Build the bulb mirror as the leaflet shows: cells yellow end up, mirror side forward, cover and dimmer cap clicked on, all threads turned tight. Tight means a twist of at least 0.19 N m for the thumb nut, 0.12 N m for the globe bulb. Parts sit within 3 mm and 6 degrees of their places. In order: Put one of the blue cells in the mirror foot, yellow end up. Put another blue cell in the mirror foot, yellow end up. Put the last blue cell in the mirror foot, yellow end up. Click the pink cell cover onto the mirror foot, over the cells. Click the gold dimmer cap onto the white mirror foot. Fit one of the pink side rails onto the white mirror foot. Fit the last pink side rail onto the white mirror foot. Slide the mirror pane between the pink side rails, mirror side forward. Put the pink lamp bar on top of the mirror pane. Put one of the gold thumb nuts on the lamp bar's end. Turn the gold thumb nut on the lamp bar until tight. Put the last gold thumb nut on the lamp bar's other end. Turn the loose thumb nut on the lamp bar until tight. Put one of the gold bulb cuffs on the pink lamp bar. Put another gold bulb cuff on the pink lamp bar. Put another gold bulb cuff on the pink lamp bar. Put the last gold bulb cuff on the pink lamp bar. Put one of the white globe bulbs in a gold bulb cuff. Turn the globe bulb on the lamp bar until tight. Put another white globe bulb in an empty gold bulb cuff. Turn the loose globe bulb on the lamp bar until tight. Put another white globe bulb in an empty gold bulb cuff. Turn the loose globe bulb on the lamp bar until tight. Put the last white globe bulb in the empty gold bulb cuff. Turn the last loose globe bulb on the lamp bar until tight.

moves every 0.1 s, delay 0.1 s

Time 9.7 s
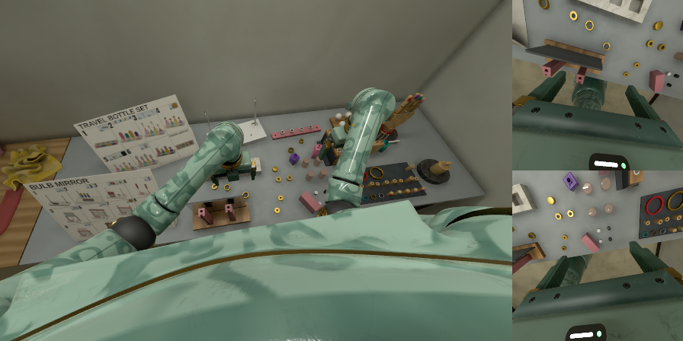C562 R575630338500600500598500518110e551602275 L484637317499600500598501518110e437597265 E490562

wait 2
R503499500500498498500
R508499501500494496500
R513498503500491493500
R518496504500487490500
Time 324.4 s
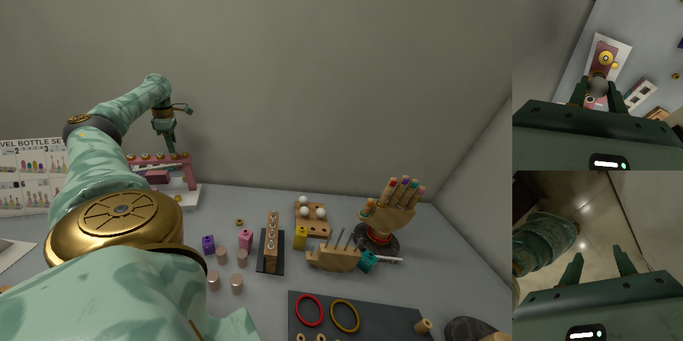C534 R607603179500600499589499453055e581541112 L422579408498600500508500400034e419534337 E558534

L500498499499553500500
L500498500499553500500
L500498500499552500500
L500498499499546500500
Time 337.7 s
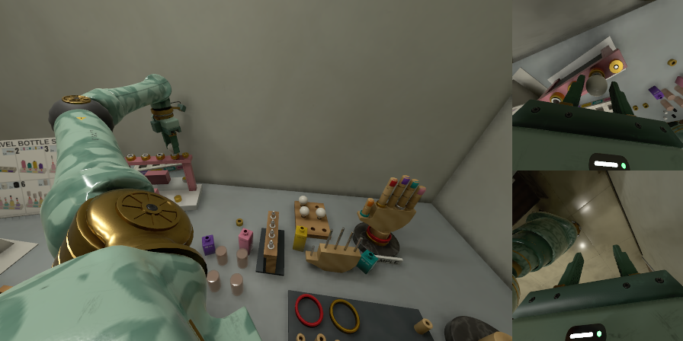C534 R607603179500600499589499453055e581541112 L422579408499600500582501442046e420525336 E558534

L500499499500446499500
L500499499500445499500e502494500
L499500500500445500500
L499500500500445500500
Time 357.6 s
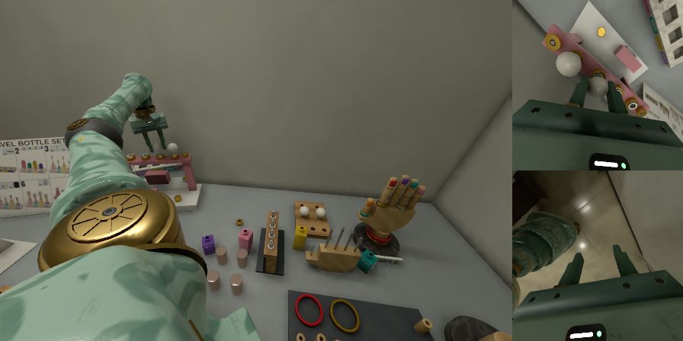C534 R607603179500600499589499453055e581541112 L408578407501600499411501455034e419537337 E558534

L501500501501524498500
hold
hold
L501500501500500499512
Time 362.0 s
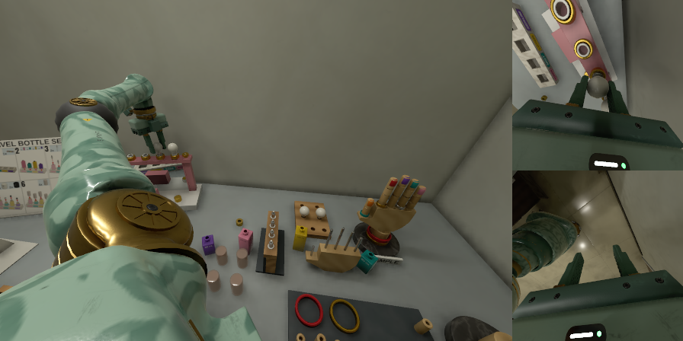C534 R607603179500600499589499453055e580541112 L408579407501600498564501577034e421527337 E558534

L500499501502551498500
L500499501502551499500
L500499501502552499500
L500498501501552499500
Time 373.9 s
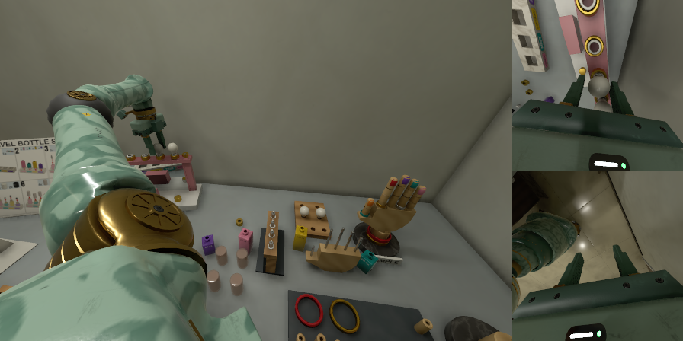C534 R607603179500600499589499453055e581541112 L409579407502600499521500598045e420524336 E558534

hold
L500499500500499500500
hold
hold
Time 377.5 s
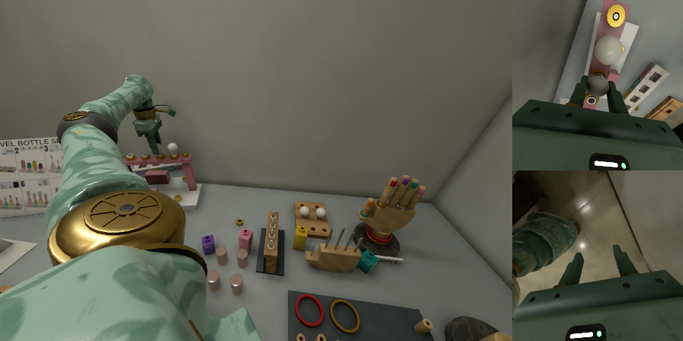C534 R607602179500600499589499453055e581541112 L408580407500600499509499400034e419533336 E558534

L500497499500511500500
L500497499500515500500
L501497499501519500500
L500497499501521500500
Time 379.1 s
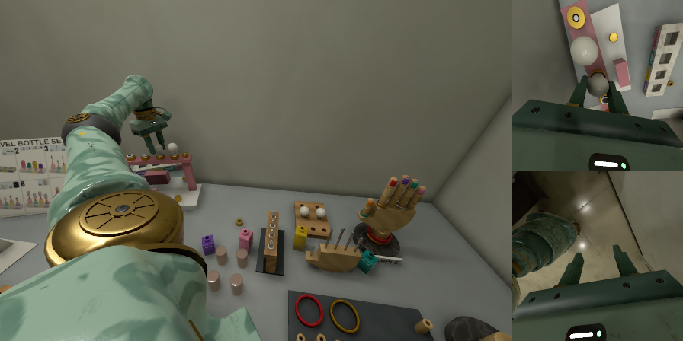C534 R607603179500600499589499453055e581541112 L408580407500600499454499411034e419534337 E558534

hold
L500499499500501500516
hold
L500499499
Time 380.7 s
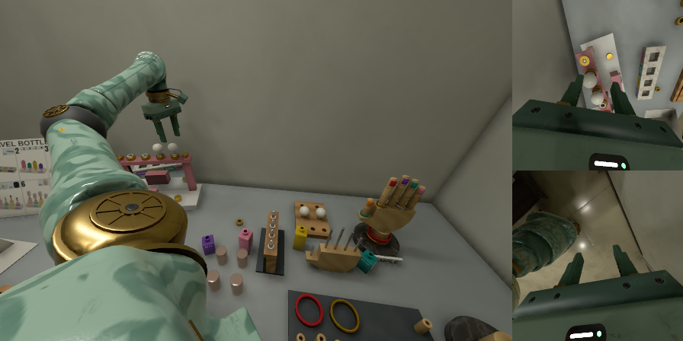C534 R607603179500600499589499453055e581541112 L429564402499600501455500411050e416529333 E558534

L555507485e503501504
L554510485499498499500
L553514486499497499500
L552518487499497499500
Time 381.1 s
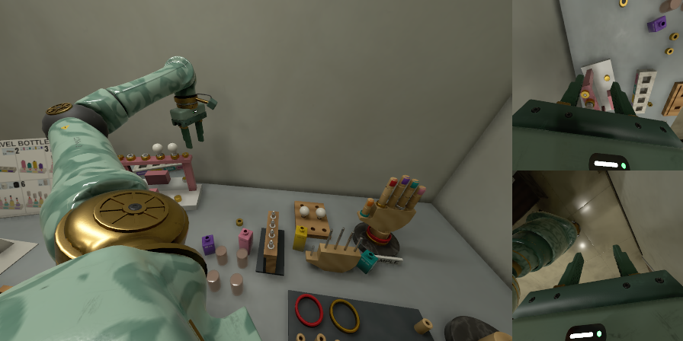C534 R607603179500600499589499453055e581541112 L452568396499600500458500409050e417528334 E558534

L551520487499497499500
L551521486
L551521486500498499500
L551521487500497500500
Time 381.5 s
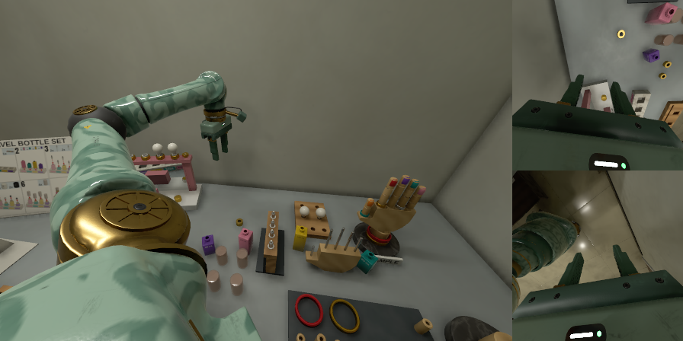C534 R607603179500600499589499453055e581541112 L474576390500600500462500408050e422531339 E558534

L550521487500497500500
L550521487500498499500
L550521487500498499500
L550521487500498500500
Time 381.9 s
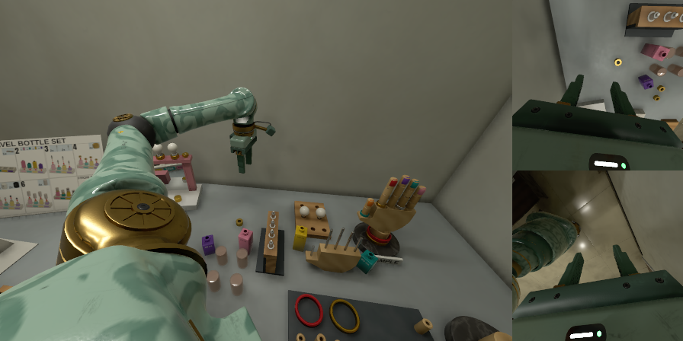C534 R607603179500600499589499453055e581541112 L496586384500600500466500406050e433537346 E558534

L550521487500498500500
L550520488500497499500e537517511
L549520488
L549520487501498500500
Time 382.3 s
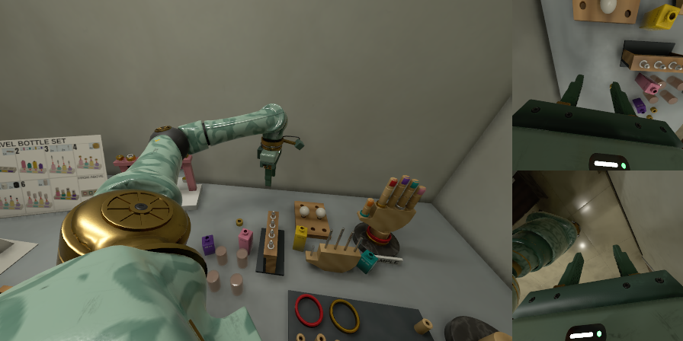C534 R607603179500600499589499453055e581541112 L518595379500600499469500405050e449547352 E558534

L550521487501497500500
L550520488
L549520488500498499500
L549520488501497499500
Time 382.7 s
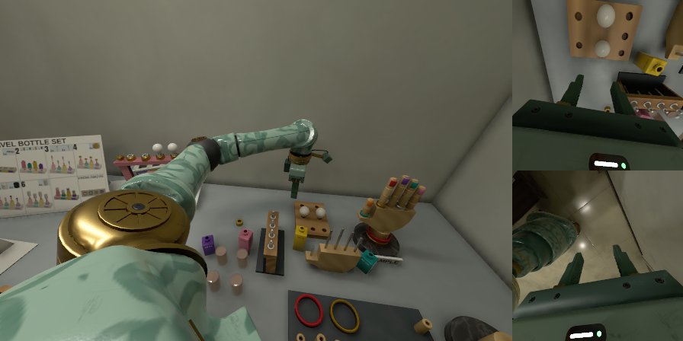C534 R607603179500600499589499453055e581541112 L540605373500600500472500404050e468554354 E558534

L546519488
L541517490501498499500
L531513493
L520508495
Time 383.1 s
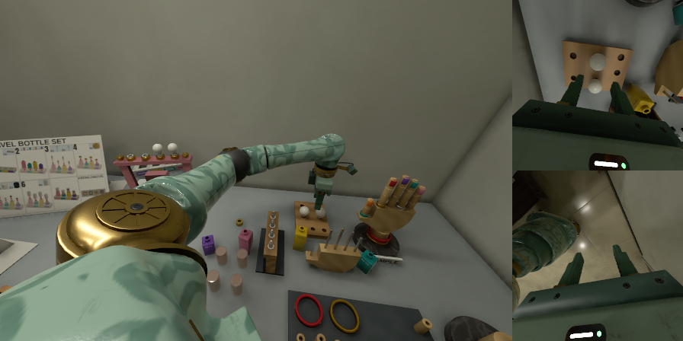C534 R607603179500600499589499453055e580541112 L559613368500600500476500403050e488560350 E558534

L509504498
L502501500500500500500
hold
hold
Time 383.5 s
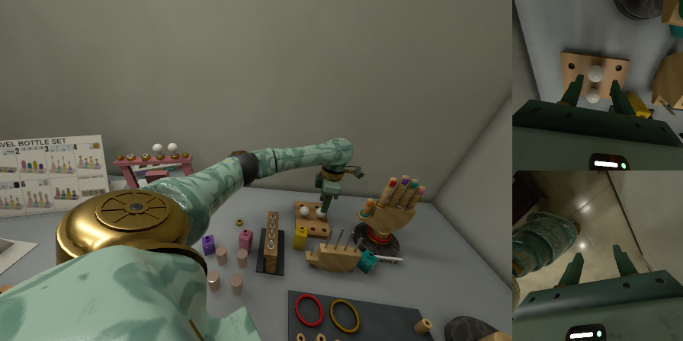C534 R607603179500600499589499453055e581541112 L563615367500600500476500403050e493561348 E558534

hold
L500506502500499500500
L500513503
L501517502
L501517501
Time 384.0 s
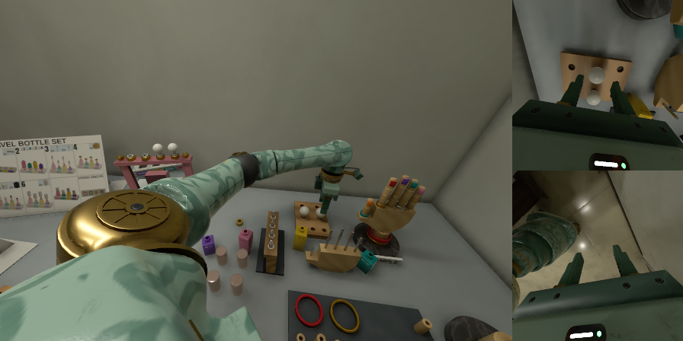C534 R607603179500600499589499453055e581541112 L563618368500600500477500403050e494562348 E558534

L500516500
L499515500
L500513500
L500511500
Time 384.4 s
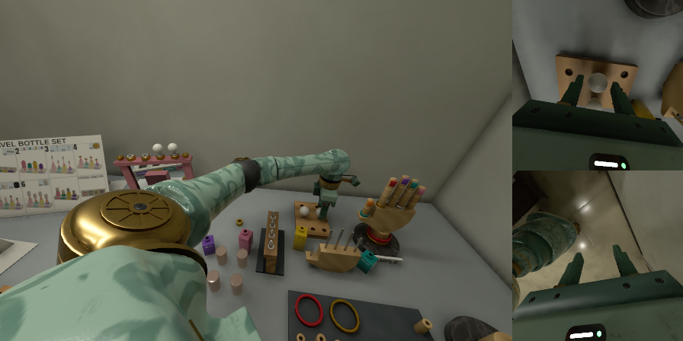C534 R607603179500600499589499453055e581541112 L563625368500600500477500403050e495566346 E558534

L500506500
hold
hold
hold
L499499500500500499460
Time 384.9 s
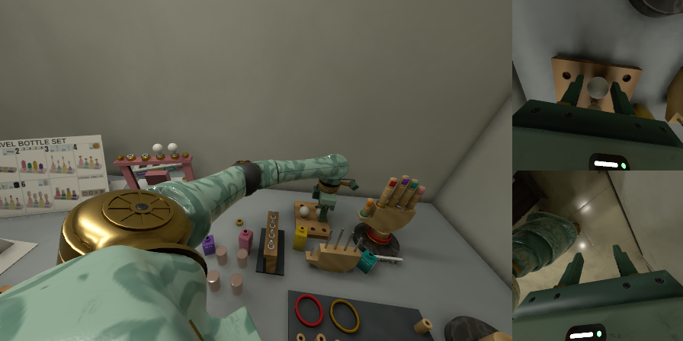C534 R607603179500600499589499453055e581541112 L563628368500600500477500403050e495567346 E558534

L499499500500500499460
L499500500500500500465
hold
hold
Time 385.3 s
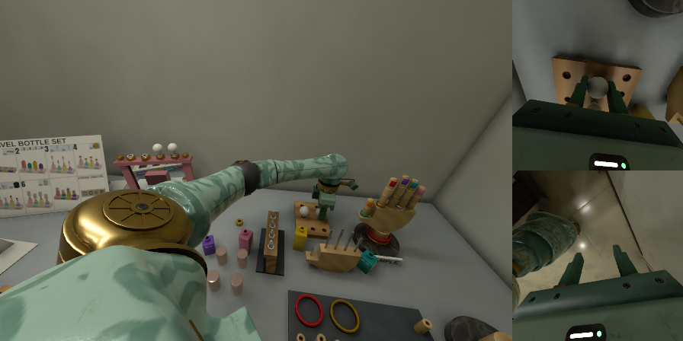C534 R607603179500600499589499453055e581541112 L563628368501600500477500403034e495567346 E558534

hold
L500495500
L500486500
L498475500500499500500
L494467501500498500500
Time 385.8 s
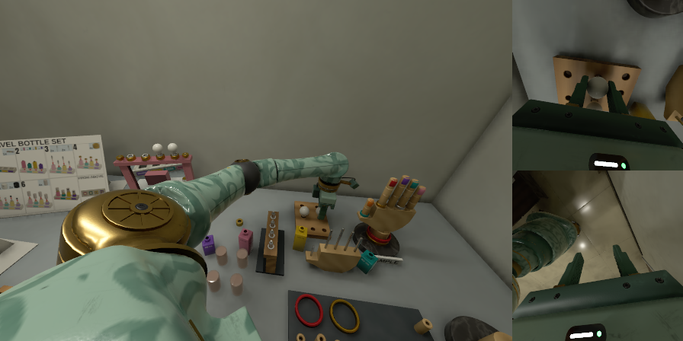C534 R607603179500600499589500453055e580541112 L563625368500600500477500403034e494566346 E558534

L485463504500496500500
L474462508499493501500
L463469511499490501500
L455482512499489500500
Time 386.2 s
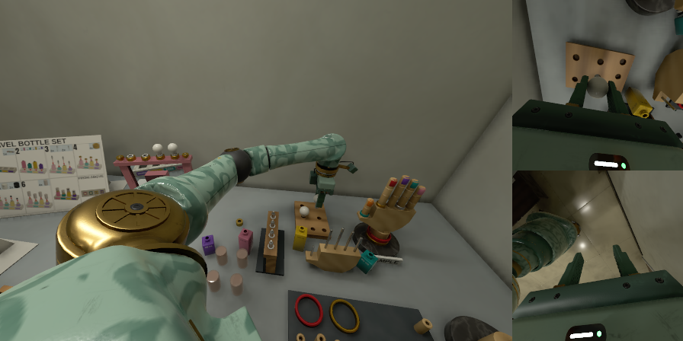C534 R607603179500600499589500453055e580541112 L557610370501600501483501401034e487559351 E558534

L450495514499489500500
L449504515499489501500
L451507514499490501500
L455507512500491500500
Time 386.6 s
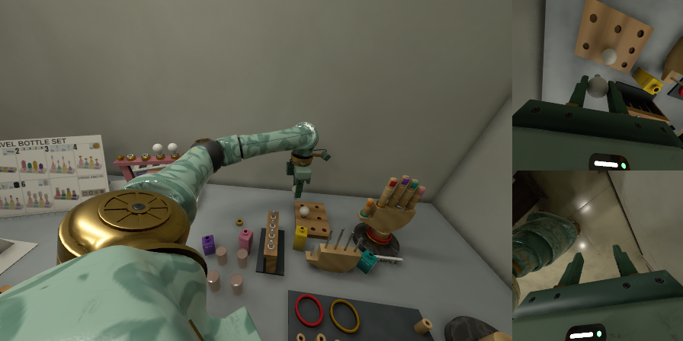C534 R607603179500600499589500453055e581541112 L537606376500600500500500400034e468555354 E558534

L464506510500492500500
L474504507500495500500
L485503504500497501500
hold
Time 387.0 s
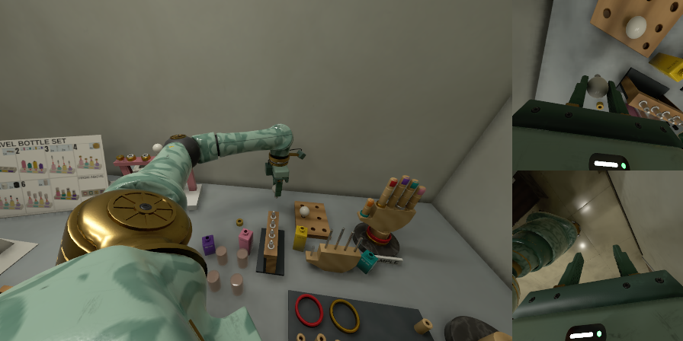C534 R607603179500600499589500453055e581541112 L521609381501600500511500401034e454552353 E558534

hold
hold
B498502500
B491508500
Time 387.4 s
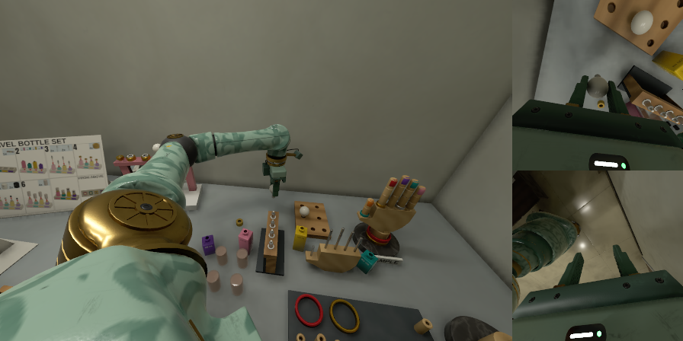C534 R607603179500600499589499453055e581541112 L520609381500600500512500401034e454552353 E558534

B481515500
B474521500
B471525501
B471525501
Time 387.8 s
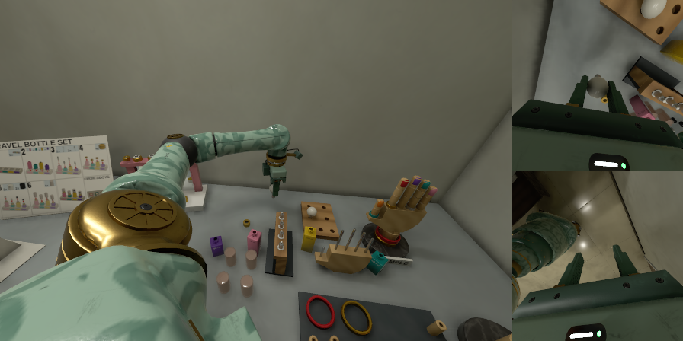C534 R607603179500600499589500454055e581541112 L520609381500600500512501401034e454552353 E558534

B475521500
L500499500 B482515500
L501499499500500500500 B491508500
hold
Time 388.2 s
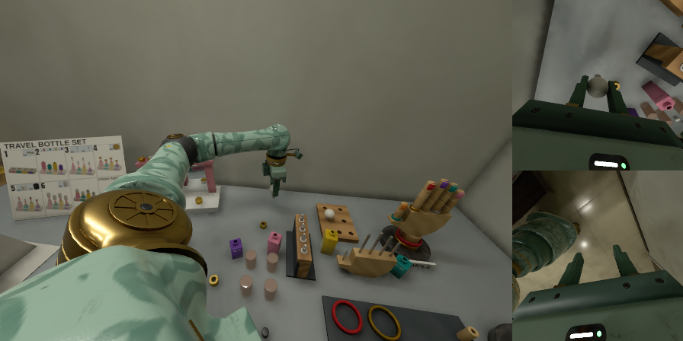C534 R607603179501600499589499453055e581541112 L520609381500600500512500401034e454552353 E558534

L502500500
hold
hold
hold
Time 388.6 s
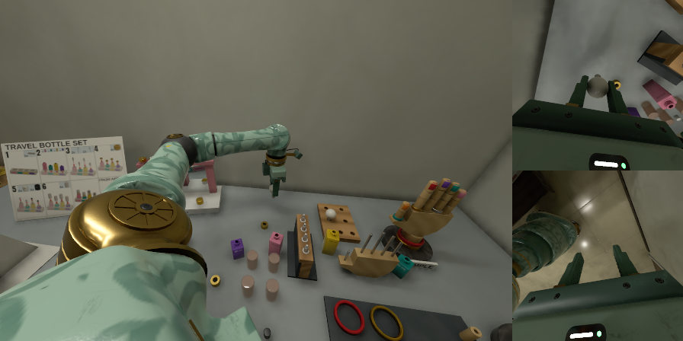C534 R607603179500600499589500453055e580541112 L520609381500600500512500401034e453552353 E558534

hold
L491493499500493500500
L480485497500485500500
L469477496500477500500
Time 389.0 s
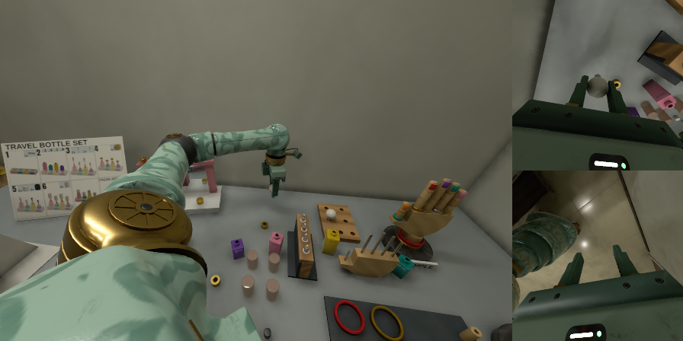C534 R607603179500600499589500453055e580541112 L518608381500600500516501401034e452551352 E558534

L461472495499471500500
L456469495499467500500
L455468495499466500500
L455467495499466500500
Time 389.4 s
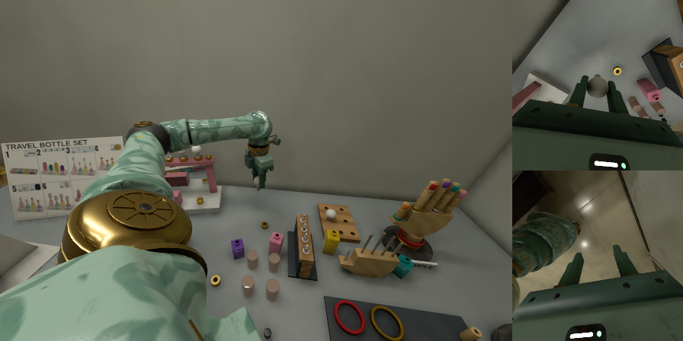C534 R607603179500600499589500453055e581541112 L503597380500600501554501416034e437541348 E558534

L455467495499466500500
L455468495499466501500
L456468495498466501500
L456467495499466500500e474477472
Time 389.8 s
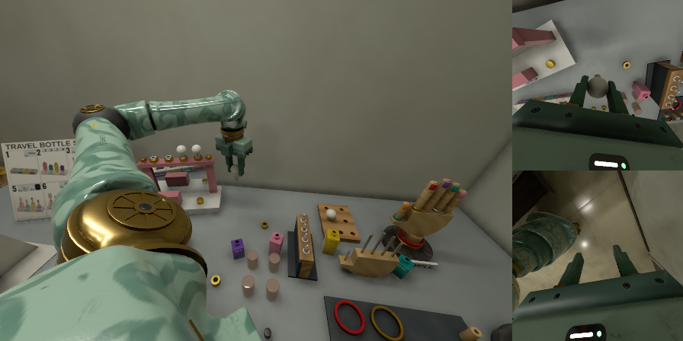C534 R607603179500600499589500453055e581541112 L483583378500600501588500453034e422529339 E558534

L455468495499466500500e476477470
L455468495499466500500e480474469
L455468496499466500500e484472468
L456469496499465500500e488472468
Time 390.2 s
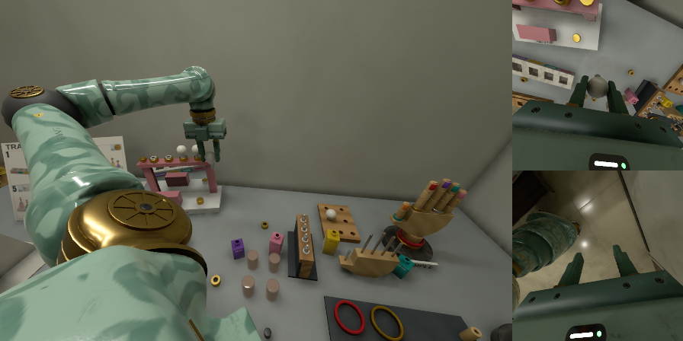C534 R607603179500600499589499453055e581541112 L464569375500600500600500503034e412519326 E558534

L457471498500464501500e493472471
L458479503500463501500e498476478
L460489510499463500500e501482487
L461502522499463500500e505491500
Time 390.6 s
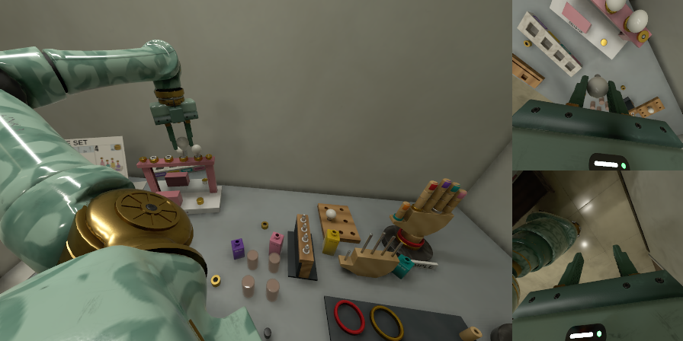C534 R607603179500600499589499453055e581541112 L445557375500600500584500554034e408507314 E558534

L463513531500464501500e507500512
L467522536500466501500e510507521
L472526538501467501500e512512526
L476527536501469501500e513515528
